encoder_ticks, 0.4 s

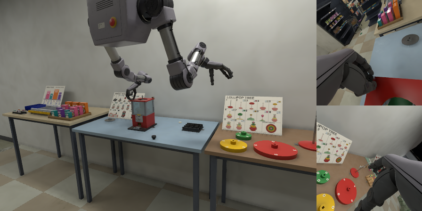R joints 5 12 122 146 92 -150, 480 -354 434, 5 -39 -92, 70 -64 30, 96, tips 15 -12 123, 26 105 124, 5 106 125, -16 106 122, -40 102 103. L joints 28 7 53 -22 -106 129, 465 431 269, 0 0 -100, 71 -70 0, 16, tips 16 -31 124, 22 -61 124, 5 -63 125, -11 -40 64, -27 -38 58. Torso joints 775. Base. Camera -694 -764 524, 77 60 -20, 61 -79 -4
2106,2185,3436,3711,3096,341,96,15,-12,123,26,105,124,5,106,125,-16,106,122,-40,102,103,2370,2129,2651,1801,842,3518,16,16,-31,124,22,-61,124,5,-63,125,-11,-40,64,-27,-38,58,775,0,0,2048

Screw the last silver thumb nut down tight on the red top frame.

2105,2184,3436,3710,3095,341,96,15,-12,123,26,105,124,5,106,125,-16,106,122,-40,102,103,2160,2132,2940,1710,1104,2994,0,18,-58,113,21,-49,120,5,-50,119,-11,-40,60,-27,-38,55,775,0,0,2048
